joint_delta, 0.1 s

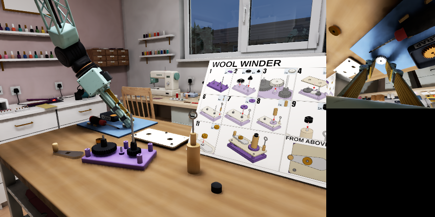R joints -30 53 94 -55 44 -50, 864 262 38, 32 -47 -82, 82 57 0, 41. Torso joints 160. Base. Camera 208 -296 270, 84 49 -22, 50 -87 -4

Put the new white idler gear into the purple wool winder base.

R500498500501501498492 B500500500
